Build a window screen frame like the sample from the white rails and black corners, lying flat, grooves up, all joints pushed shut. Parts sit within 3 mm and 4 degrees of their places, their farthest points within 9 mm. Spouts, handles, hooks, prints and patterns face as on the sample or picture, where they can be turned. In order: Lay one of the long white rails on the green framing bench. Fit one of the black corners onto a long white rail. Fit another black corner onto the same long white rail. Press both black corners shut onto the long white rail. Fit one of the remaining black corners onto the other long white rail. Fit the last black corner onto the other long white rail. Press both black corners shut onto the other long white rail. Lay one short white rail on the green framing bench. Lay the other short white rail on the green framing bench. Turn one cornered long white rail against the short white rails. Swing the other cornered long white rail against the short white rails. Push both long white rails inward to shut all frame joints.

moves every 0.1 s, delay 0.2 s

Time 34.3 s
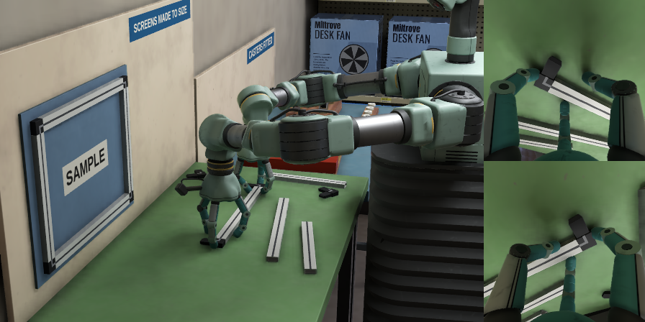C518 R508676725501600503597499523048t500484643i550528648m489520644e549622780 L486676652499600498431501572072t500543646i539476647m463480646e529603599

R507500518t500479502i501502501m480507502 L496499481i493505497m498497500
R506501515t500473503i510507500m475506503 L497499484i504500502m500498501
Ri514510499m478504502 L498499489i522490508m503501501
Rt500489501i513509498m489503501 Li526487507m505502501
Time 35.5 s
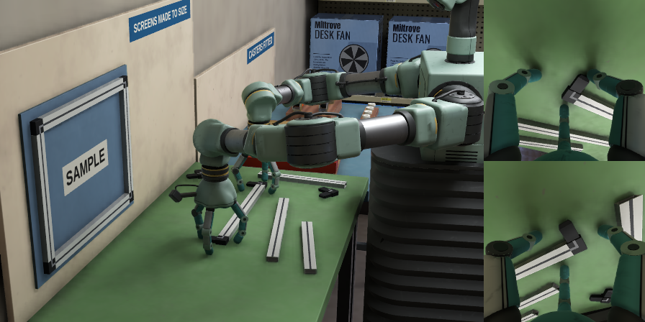C518 R510676732500600500597500524087t500454646i554531646m461523646e553622787 L484676644500600500431500573080t500548647i542476646m460476647e531602593

R489474510498510513500t500503500i489494500m503498500 L531474530502490512500t500488500i490506500
R483480513498512515500i490494500 L542480542504488514500t500495500i496502500m505503500
R480485516498512516500i490494500 L548484550505487514500t500497500i496502500
R477488517498513517500t500505499i495497499m506497498e508497513 L551488553507487514500t500498499m503502499
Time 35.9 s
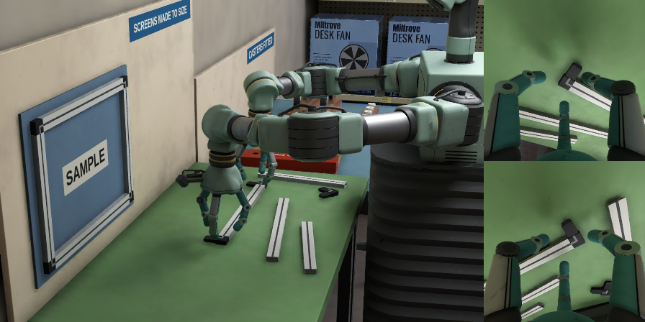C518 R508668733494600500598506519063t500465647i541524647m469518647e554618790 L487668647494600501428495569060t500537647i535480647m468481647e533598591

R476490517497512517500t500512497i488493497m514492495e509497514 L552490554509487513500t500494499i493504499m507504498
R476491517497512518500t500499500i496498500m499501500e510497515 L553492554511487512500t500499500i499501500m501501500
R477493517497512515500e507499510 L553493554512488508500i499501500m498499500
R477494517497512510500e503496505 L553494554512488503500m497498501
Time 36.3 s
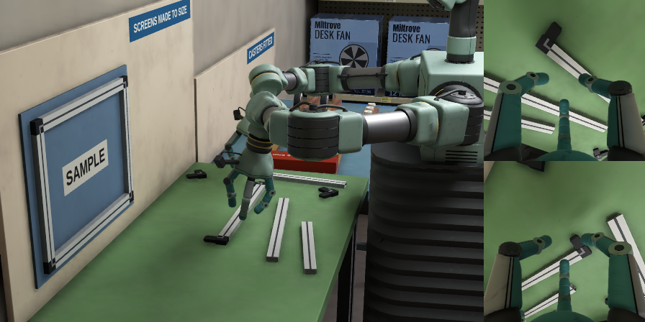C518 R500664738476597500597524505046t500471645i531518646m476514645e557617794 L502664663478597505421479558051t500533646i530482646m472484646e532598593

R475496517497512506500e500495501 L552496553511488498500
R474497517496512503500 L551497553510488495500
R474499517496512502500 L551499553509488494500
R475500516496512502500 L551500553509488493500
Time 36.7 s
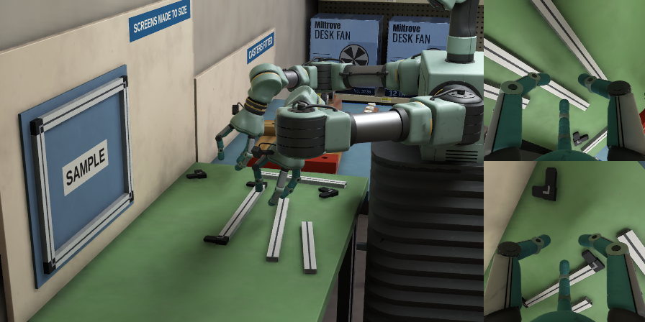C518 R492662744463593501593537491051t500466646i529517646m471517646e559616797 L518662681470595513416467543051t500533647i529483646m471483647e527601604

R476501516496513502500 L551502553509489493500
R476503516497512502500 L551503553509489493500
R475504516497512501500 L551505553509489492500
R475507516497512501500 L551507553508488492500
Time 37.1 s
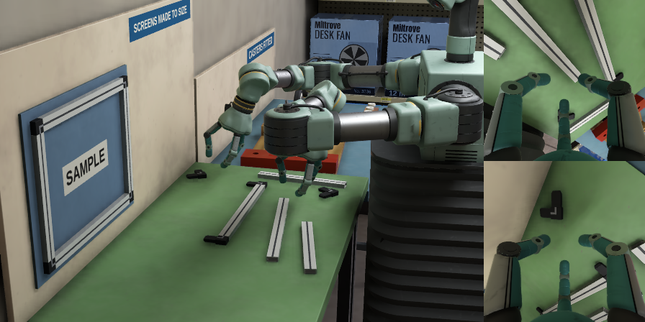C518 R484662749462592502590538477052t500466646i529517646m471517646e558616796 L534662698475595519409470528051t500533647i529483646m471483647e522606623

R477509514496512501500e493503489 L547509549507488492500
R481512512496512502500e495504491 L539513541506488493500e507521550
R487511508496510502500 L528512529505490494500e506513533
L517508515e504507517
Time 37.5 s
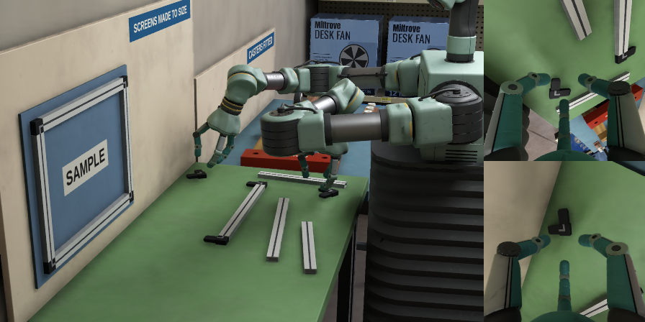C518 R475665755461592503586537464052t500466646i529517646m471517646e556617793 L550664715480595524404476514051t500533647i529483646m471483647e522613644

hold
hold
hold
hold
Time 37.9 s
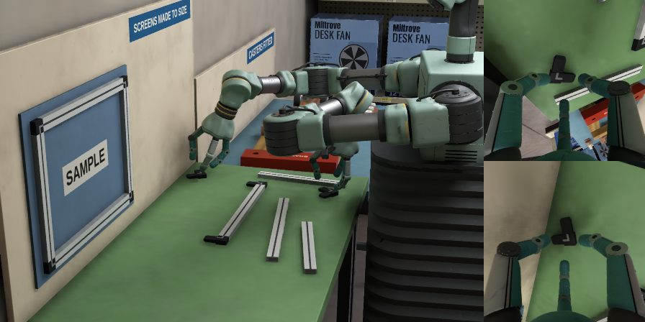C518 R472668757460592503581537455052t500466646i529517646m471517646e555619792 L558668723482595527402481505051t500533647i529483646m471483647e524616654

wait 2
L500499498
hold
R501498500
hold
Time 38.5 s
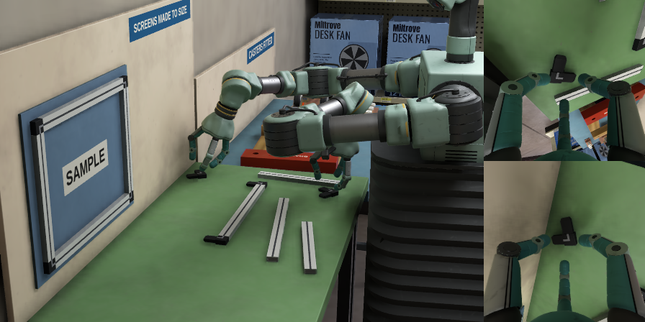C518 R472668757460592503581537455052t500466646i529517646m471517646e555619792 L558668723483595527402481505051t500533647i529483646m471483647e524616653

hold
R499503500504501497500t500504500i496498500m504497500 L500504499495500497500
R497508500507502494500 L500508500490500494500
R496512499509502491500t500500501i500499500m500499500 L500513500485500490500
R496514499508502489500t500503499i495497499m505497499 L500515500484500489500
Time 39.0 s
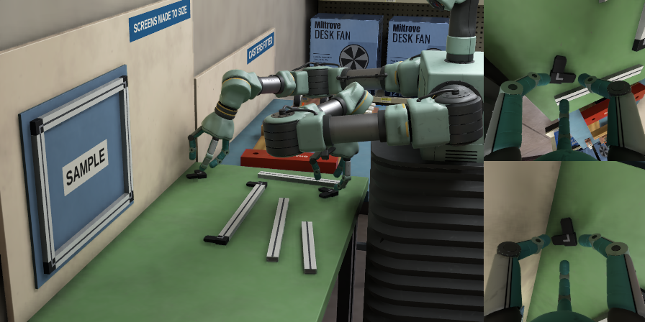C518 R472668758460592504581537455050t500467646i529517646m472517646e555618792 L557668722483595526402481505051t500533647i529483646m471483647e524616653

R498514499505501489500t500502500i499499500m501500500 L500516500484500489500
R499512499501501489500t500503499i496498499m504498499 L501514501485500490500
R502508499497500489500t500499500i501501500m499501500 L501511501489500493500
R503505498495500488500t500500501i501500501m499501501 L501507500
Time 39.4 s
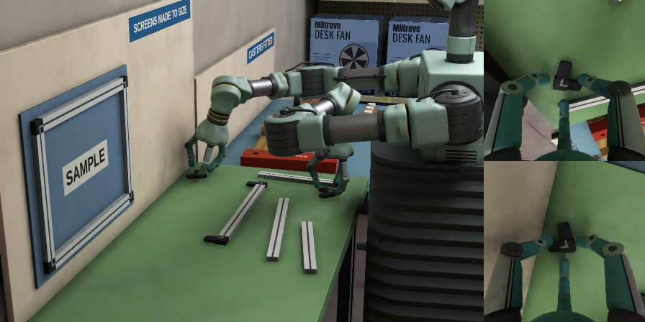C518 R470673758471595512584532457041t500471646i525514646m476514646e550616783 L557673722494599509400493507051t500533647i529483646m471483647e525618657

R506502497493500487500t500500501
R509502495493500486500m499501501
R512502493493500486500i501501501
R512502493493500487500i501502501
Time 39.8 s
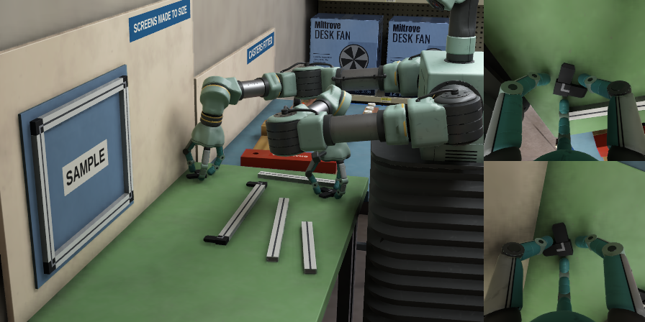C518 R471675758484598508588518455041t500471647i525513646m476514646e547615777 L558676722500600500400500507051t500533647i529483646m471483646e526618660

R510502494495500491500i501503501
R507501496m498502501
Ri501504501
R503500499500500499500t500505500i497500501m503499501 Lt500496500i497502500m504502500
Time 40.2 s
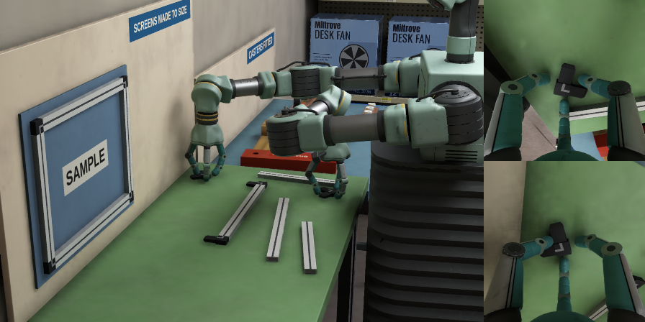C518 R474676756498600501589502455040t500471647i524513646m476514646e545614771 L558676722500600500400500507051t500533647i529483646m470483646e526618660

Rt500509500i494497500m507497500 Lt500488500i490506500m510506500
Rt500504498i495497498m506497498 Lt500488500
R502501499t500507497i490494496m511494496 Lt500489500i490506500m511506500
Rt500509497i488493495m512493495 Lt500495500i496502500m505502500
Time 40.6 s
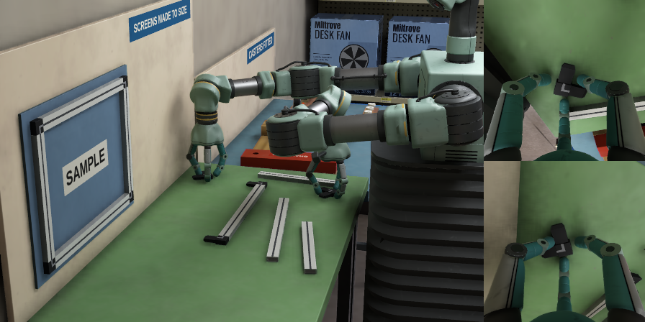C518 R475676755500600500589500455035t500476647i522513647m477513647e544613770 L558676722500600500400500507044t500529647i526485646m473485647e526618660

Lt500499500i500499500m505502500
Rm509495496 L501501499t500497498i496502498m504502498
Rt500508497 Lt500493497i491505496m508505496
R502499499 Lt500490496i488507495m511506495
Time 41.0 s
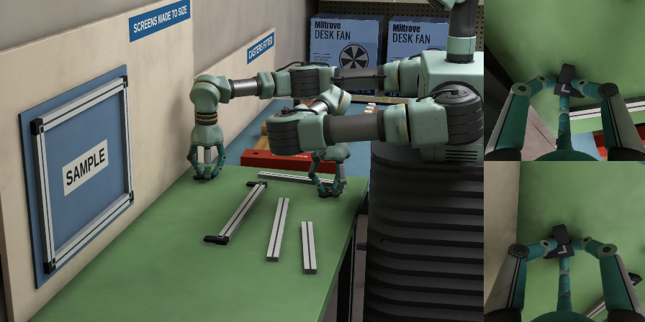C518 R475676755500600500589500455025t500479646i518510645m482510646e544613770 L557676722500600500400500507028t500521647i520489647m480489647e526618660

R502496499 L501496499i489507495
R503491499 L501491499m510506495
R503484499 L501484499
R503479499 L501480499
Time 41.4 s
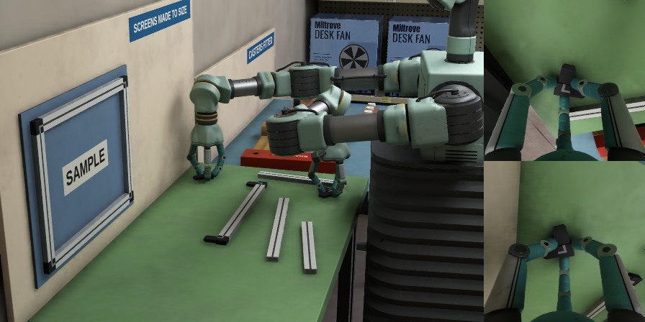C518 R475676755500600500589500455025t500479646i518510646m482510646e544613770 L557676722500600500400500507025t500520646i518489646m482489646e526618660

R502483499 L501484499
R502489499 L501490499
hold
hold
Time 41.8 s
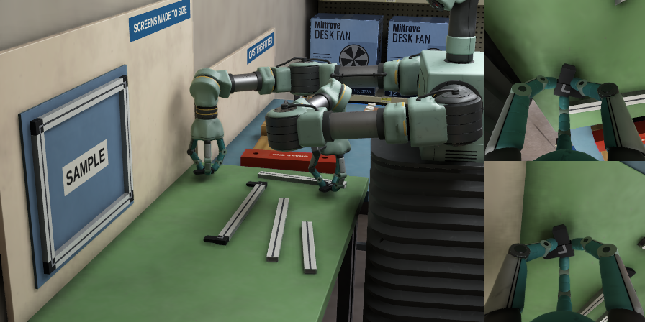C518 R475671755500600500589500455025t500479646i518510646m482510646e544610771 L557671722500600500400500507025t500520646i518489646m482489646e525615661

hold
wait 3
R503498499
hold
hold
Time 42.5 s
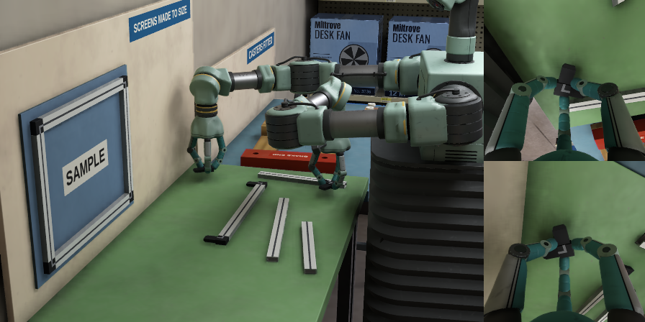C518 R475671755500600500589500455025t500479646i518510646m482510646e544610771 L557671722500600500400500507025t500520646i518489646m482489646e525614661

hold
R508494496501495504500 L497494487503504502500
R514489492501490509500 L492488474506507505500
R522485487502486513500 L485485458508511507500
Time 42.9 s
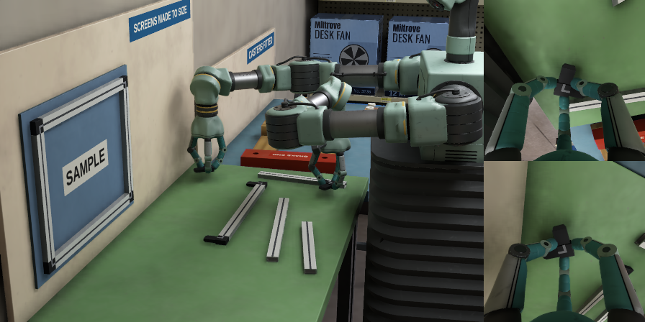C518 R475671755500600500589500455025t500479646i518510646m482510646e544610772 L557671722500600500400500507025t500520646i518489646m482489646e525614661

R529485482502484515500 L481485445508512509500
R534487478503482515500 L477488436506513510500
R535489477503482515500 L476490431504513510500
R536491477503481514500 L475491430501514509500i490508495
